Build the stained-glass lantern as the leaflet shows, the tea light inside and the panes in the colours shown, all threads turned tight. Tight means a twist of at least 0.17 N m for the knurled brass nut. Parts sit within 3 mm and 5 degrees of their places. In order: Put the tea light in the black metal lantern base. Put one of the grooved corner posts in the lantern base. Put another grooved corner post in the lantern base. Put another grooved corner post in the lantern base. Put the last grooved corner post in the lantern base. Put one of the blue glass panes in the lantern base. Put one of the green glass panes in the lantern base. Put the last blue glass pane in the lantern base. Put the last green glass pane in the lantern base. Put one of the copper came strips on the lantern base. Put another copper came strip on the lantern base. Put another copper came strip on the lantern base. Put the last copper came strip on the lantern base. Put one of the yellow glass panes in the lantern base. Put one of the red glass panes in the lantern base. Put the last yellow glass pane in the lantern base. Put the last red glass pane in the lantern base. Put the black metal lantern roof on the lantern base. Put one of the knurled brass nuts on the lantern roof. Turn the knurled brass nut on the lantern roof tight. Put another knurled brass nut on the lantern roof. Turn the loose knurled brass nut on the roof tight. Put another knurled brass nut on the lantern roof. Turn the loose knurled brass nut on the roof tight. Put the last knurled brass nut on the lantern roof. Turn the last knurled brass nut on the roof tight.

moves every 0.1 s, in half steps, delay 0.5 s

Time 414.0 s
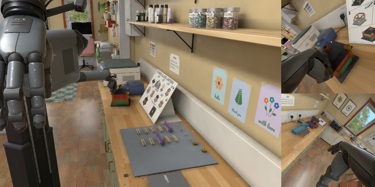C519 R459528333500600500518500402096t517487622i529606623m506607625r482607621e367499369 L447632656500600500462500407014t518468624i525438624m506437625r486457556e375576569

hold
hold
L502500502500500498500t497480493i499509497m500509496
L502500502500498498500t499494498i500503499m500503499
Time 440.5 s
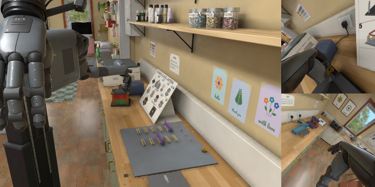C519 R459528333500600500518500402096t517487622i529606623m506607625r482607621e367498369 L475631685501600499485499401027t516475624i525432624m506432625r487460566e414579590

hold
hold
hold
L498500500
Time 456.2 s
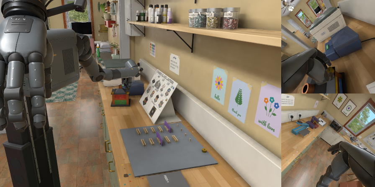C519 R459528333500600500518500402096t517487622i529606623m506607625r482607621e367499369 L475631684500600501549500413021t517471623i525434624m506435624r487460566e433578590

L500504500500512500500
L500504502500536502500m500502499
L500504500500564502500
L498504500500578500500t500496499
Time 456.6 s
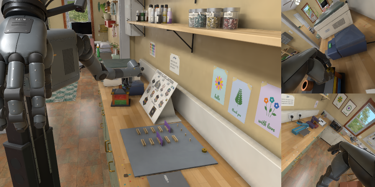C519 R459528333500600500518500402096t517487622i529606623m506607625r482607621e367499369 L475631684500600501560500420017t517470623i525436624m506437624r487460563e437577590

L498504500500578498500e418506499
L498504500500574500500i500501500
L500504500500572500500t499497499
L500504500498576500500
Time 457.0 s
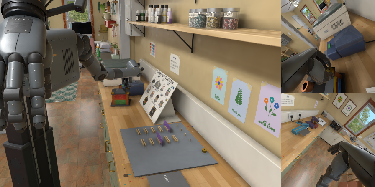C519 R459528333500600500518500402096t517487622i529606623m506607625r482607621e367499369 L475631684499600501544501410017t517470623i525436624m506437624r487459563e430580589

L500504500498582500500m500501500
L500502500500574498500t499498500
L498500500500550498500t500500501i500501500m500500501
R500498502 L502500500t500501500i500499500m500499500
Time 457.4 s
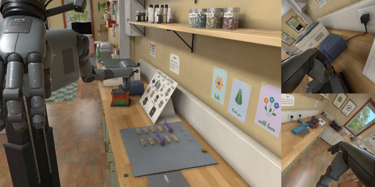C519 R459528333500600500518500402096t517487622i529606623m506607625r482607621e367498369 L475631684500600501490501400016t518469623i525436624m506437623r487459563e415579590

L504500500500498500500t500502500i500498500m500498500
L502500500500468500500
L502500500500436500500i500499500
L502500500500420500500
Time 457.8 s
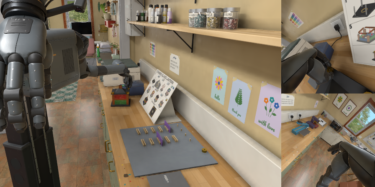C519 R459528333500600500518500402096t517487622i529606623m506607625r482607621e367498369 L475631684500600501442500419017t518470623i525436624m506437624r487459563e407573594

L502500500500422500500
R502500500 L498500502502428500500
L498500502502428500500
L498500502500424502500
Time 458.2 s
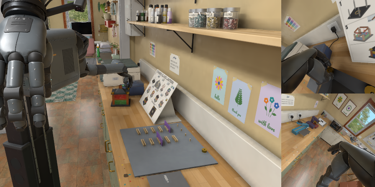C519 R459528333500600500518500402096t517487622i529606623m506607625r482607621e367498369 L475631684500600500451500413021t517472623i525434624m506436624r487459563e409576592

L500500502500416502500m500499500
L500498500500426502500t500501500i500499500m500498500r500500501
L502498500502450502500
L500500502502474502500r500500502
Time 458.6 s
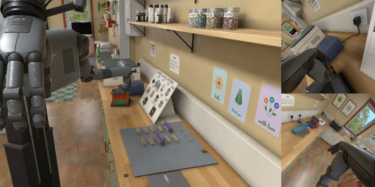C519 R459528333500600500518500402096t517487622i529606623m506607625r482607621e367498369 L475631684501600500511500401021t518472623i525434624m506435624r487459563e421581589

Lt500501500i500499500r500501502
L496498500500498500500m500499501r500501502
Lt500501501r500500502
Lr500500501
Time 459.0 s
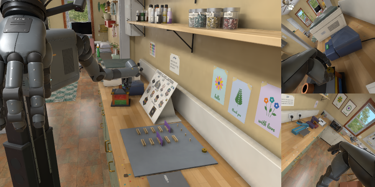C519 R459528333500600500518500402096t517487622i529606623m506607625r482607621e367498369 L475631684500600500557500418023t517473623i525434624m506434624r487459563e437577590

hold
L502504500i500499501
L500504500
L500504502t500501500
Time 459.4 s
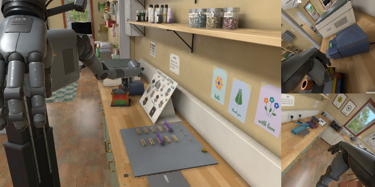C519 R459528333500600500518500402096t517487622i529606623m506607625r482607621e367498369 L475631685500600500561500421024t517473623i525433624m506433624r487460566e438576590

Lt500496500i500503500m500503500
Lt500494500i499507500m500505500
Lm500505500
Lt500500499i499507500m500506500
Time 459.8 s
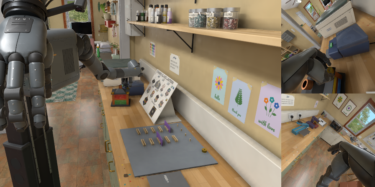C519 R459528333500600500518500402096t517487622i529606623m506607625r482607621e367498369 L475632684500600500561501421025t517474624i525432625m506432625r487460566e438576590

Lt500497499i500502499m500501499
Lt501486496i499507497m500505497r500500499
Lt502475492i499510496m500509495r500500497
Lt503468488i499514495m500513494
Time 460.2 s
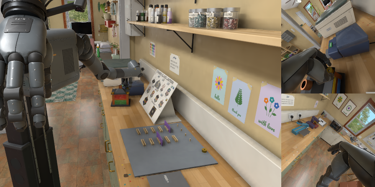C519 R459528333500600500518500402096t517487622i529606623m506607625r482607621e367498369 L475632685500600500561500421020t517472624i525436625m506436625r487460566e439576590

Lr500500497
Lt503471489r500500497
hold
Lr500500497
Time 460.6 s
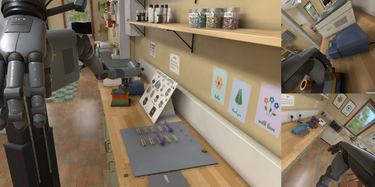C519 R459528333500600500518500402096t517487622i529606623m506607625r482607621e367498369 L475632685500600500561500421016t517471624i525439624m506438624r487460566e439576590

hold
L498500500500504500500r500499497
L498498500500516500500
L498498500500530500500
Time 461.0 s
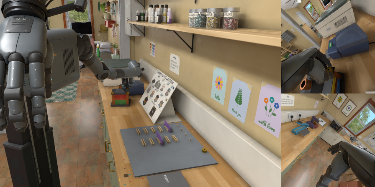C519 R459528333500600500518500402096t517487622i529606623m506607625r482607621e367498369 L475632685500600500561501421015t517470624i525439624m506438624r487460562e439576590

L498500500500540500500r500499499e448516497
L498500500500538500500
L498498500500524500500
hold
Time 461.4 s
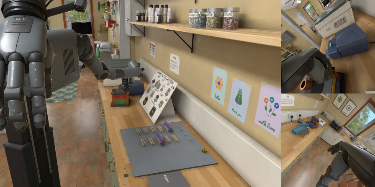C519 R459528333500600500518500402096t517487622i529606623m506607625r482607621e367498369 L475632685500600500557500418015t517470624i525439625m506438624r487459558e437577590

L498500500
hold
L498498500500504500500
L498500500500518500500
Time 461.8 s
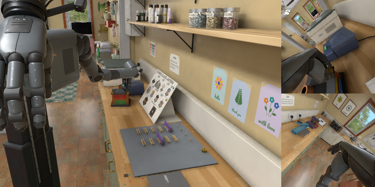C519 R459528333500600500518500402096t517487622i529606623m506607625r482607621e367499369 L475632685500600500536501407015t518470624i525439625m506438624r487458557e429579589

L498500500500532500500
L498498500500538500500
L498500500500538500500
L500500500500526500500
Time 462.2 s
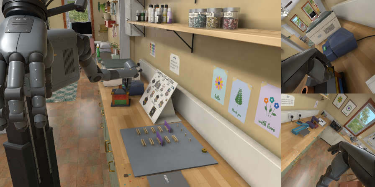C519 R459528333500600500518500402096t517487622i529606623m506607625r482607621e367499369 L475632685500600500534501406015t518470624i525439625m506438624r487458557e428580589

hold
hold
hold
hold
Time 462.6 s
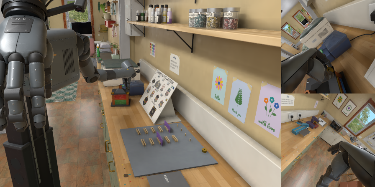C519 R459528333500600500518500402096t517487622i529606623m506607625r482607621e367499369 L475632684500600500510501401015t518469624i525439625m506438624r487458557e421580589

L498500500500518500500
L500500500500534500500t500471488i499515494m500511495r500499499
L500498500500540500500
L500498500500538500500
L500498500500524498500
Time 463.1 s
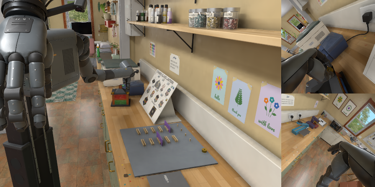C519 R459528333500600500518500402096t517487622i529606623m506607625r482607621e367499369 L475632684500600500506500400015t519469624i525438625m506438624r487458557e420580589

L500498500500510498500
Lt499472489
hold
hold
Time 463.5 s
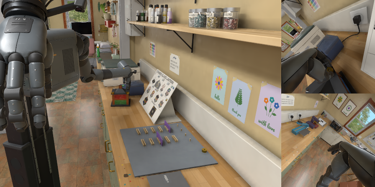C519 R459528333500600500518500402096t517487622i529606623m506607625r482607621e367499369 L475632684500600500484500401014t519469624i525438625m506438624r486457556e414579590

hold
hold
L502498500
hold
Lt498472489
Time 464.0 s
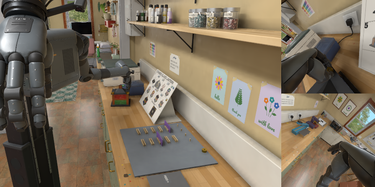C519 R459528333500600500518500402096t517487622i529606623m506607625r482607621e367499369 L475632684500600500477500403014t519469624i525438625m506438624r486457556e413579590

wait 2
L500498500500518500500
L500498500500534500500
L500498500500542500500
L500498500500540500500
L502498500500526500500
hold
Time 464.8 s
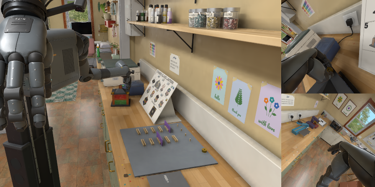C519 R459528333500600500518500402096t517487622i529606623m506607625r482607621e367499369 L475632684500600500476500403014t518469624i525438624m506438624r486457556e413579590

hold
L502498500500518500500
L500498500500534500500
L500498500500540500500t497472489i499515495
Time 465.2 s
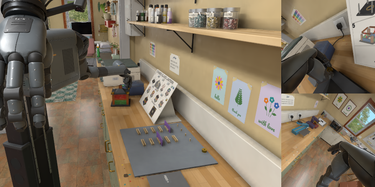C519 R459528333500600500518500402096t517487622i529606623m506607625r482607621e367499369 L475632684500600500451500413015t518469624i525438625m506438624r486457556e409576592

L500498500500540500500
L500498500500526500500
hold
hold
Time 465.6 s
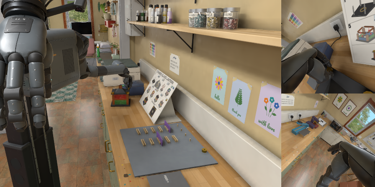C519 R459528333500600500518500402096t517487622i529606623m506607625r482607621e367499369 L475632684500600500443500418014t518469624i525439624m506438624r486457556e408574593

L500498500500518500500
L500498502500536500500
L500498502500542500500t496472489i499511496m500513495
L500498502500540500500
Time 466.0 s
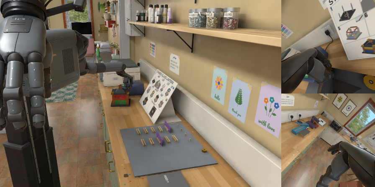C519 R459528333500600500518500402096t517487622i529606623m506607625r482607621e367499369 L475632684500600501427500432014t519469624i525440624m506437624r486457556e407571596

L502498502498526498500
hold
L504498498500504500500
R500500500
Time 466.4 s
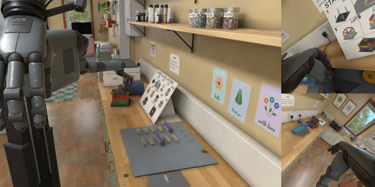C519 R459528333500600500518500402096t517487622i529606623m506607625r482607621e367499369 L475632684500600501417500444014t519469624i525441624m506437624r486457556e408568598

hold
L504498498t499478492i499510496m500509496
L504498498500498500500t499493498i500504499m500503499
Lt500501500i500499500m500499500
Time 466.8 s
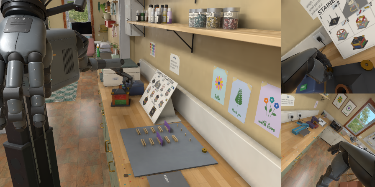C519 R459528333500600500518500402096t517487622i529606623m506607625r482607621e367499369 L475632684501600500410501456014t516469624i525439625m506438624r486457556e410566600

L504498498500498500500t500501500i500499500
Lt500501500i500498500m500498500
R502500500 L498498500498496500500t500500499i500497500m500498500
L496496502t500503499i501494500m500495500r500501502
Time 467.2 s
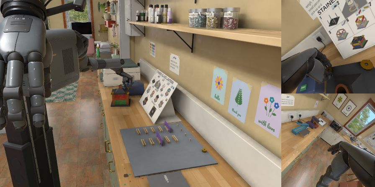C519 R458528333500600500518500402096t517487622i529606623m506607625r482607621e367498369 L475632684501600501410501456015t516470624i525439625m506438625r486457556e410566599

L498496502t501502499r500501505
R500500500 Lm500498500r500501505
Lt501500500r500501505
Lr500501505
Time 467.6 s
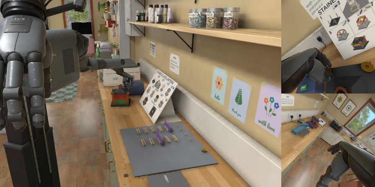C519 R458528333500600500518500402096t517487622i529606623m506607625r482607621e367498369 L475632684501600501411501455021t516474624i525438625m506436625r486457556e410566599

Lt500499501r500501504
Lr500501503
L498502500t500499500
hold
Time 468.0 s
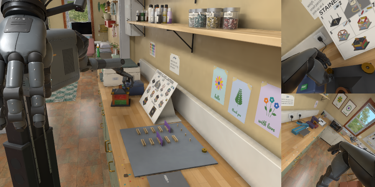C519 R459528333500600500518500402096t517487622i529606623m506607625r482607621e367499369 L475631684501600500411501454027t516476623i525432625m506432625r487458561e410566599

hold
L498500500
hold
hold
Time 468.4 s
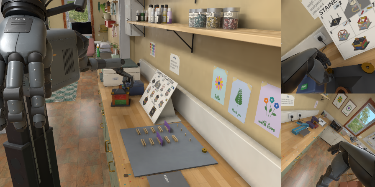C519 R459528333500600500518500402096t517487622i529606623m506607625r482607621e367499369 L475631684501600500411501454026t517475624i525432625m506432625r487460566e410566599

L500498500500490500500
L498500500500476502500
L496502500500450502500
L498502500500428500500
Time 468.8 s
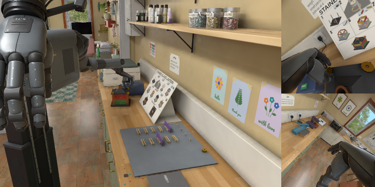C519 R459528333500600500518500402096t517487622i529606623m506607625r482607621e367499369 L474631684501600500411501454026t517474623i525432625m506432625r487460566e409566599

L502500500502414500500
L504500500502408500500
L504500500502406500500
L502500500502406500500
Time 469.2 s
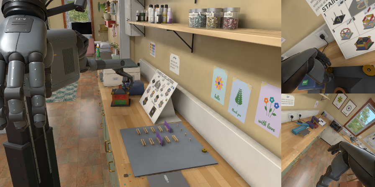C519 R459528333500600500518500402096t517487622i529606623m506607625r482607621e367499369 L474631684500600500422499437026t517474623i525432625m506432625r487460566e406568597

L500502502500404500500
L500500502500404500500
L500498502500406502500
L500500500500412504500
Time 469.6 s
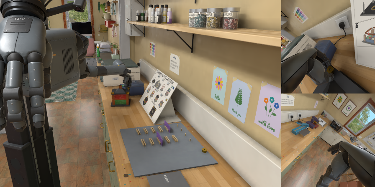C519 R459528333500600500518500402096t517487622i529606623m506607625r482607621e367499369 L474631684500600500485500401026t517474623i525432625m506432625r487460566e411577591

L500500500500434502500
L500498500500462502500
L498498498500482502500
hold
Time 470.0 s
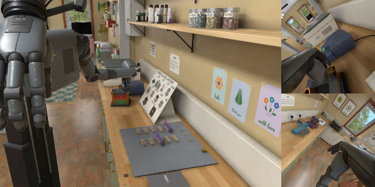C519 R459528333500600500518500402096t517487622i529606623m506607625r482607621e367499369 L474631685501600500544500410026t517474623i525432625m506432625r487460566e430579590

hold
L500500500
hold
L502502500
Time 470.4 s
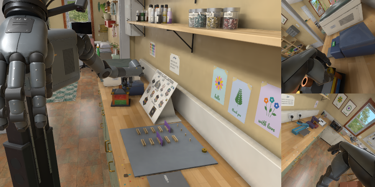C519 R459528333500600500518500402096t517487622i529606623m506607625r482607621e367498369 L475631685500600500571500430026t517474623i525432625m506432625r487460566e442573592

L504504500
L504504500
L502504500
hold
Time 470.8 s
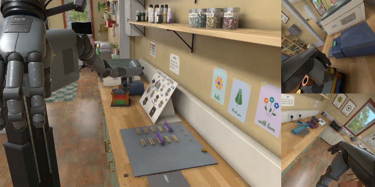C519 R459528333500600500518500402096t517487622i529606623m506607625r482607621e367499369 L474631685500600500572501430026t517474623i525432625m506432625r487460566e442573592

hold
Lt500498500i500502500m500503500
Lt500496500i500505500m500505500
Lt500496500m500506500
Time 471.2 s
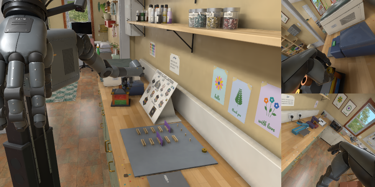C519 R459528333500600500518500402096t517487622i529606623m506607625r482607621e367499369 L475632685500600500571500430026t517474623i525432625m506432625r487460566e443573592

Lt500499500i500505500m500506500
Lt500501500i500501500m500506500
Lt501491498i500505499m500504498
Lt502480494i499509497m500508496r500500497
Lt502476492i499510496m500509495
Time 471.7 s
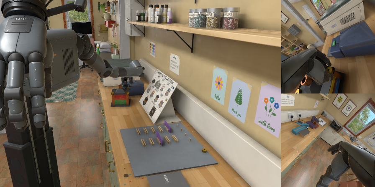C519 R459528333500600500518500402096t517487622i529606623m506607625r482607621e367499369 L475632685500600500571500430019t517472624i525436625m506437625r487460566e443573592

Lt502480494i499509497m500508496r500500497
Lt503479494i499511497m500509496r500500497
Lm500510496r500500497
Lt503478493r500500497
Li499512496m500511495r500500497
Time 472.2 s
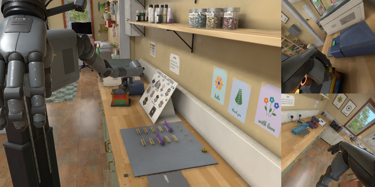C519 R459528333500600500518500402096t517487622i529606623m506607625r482607621e367499369 L475632684500600500571501430016t516470623i525437624m506439625r487460564e443573592

Lt504477492
L500500500500514500500r500499498
L500500500500530500500t504476492i499513496
L500498500500540500500t504475490i499514495m500512494r500499499
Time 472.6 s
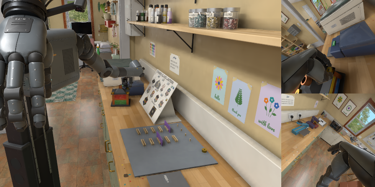C519 R459528333500600500518500402096t517487622i529606623m506607625r482607621e367499369 L475632684500600500571501430015t516470623i525437625m506439625r487460561e443573592

L500498500500538500500t503473490i499515495m500512494r500499499
L502500500500524500500t501473489i499515494r500499499
L502498502500510500500i499516494r500499499
hold
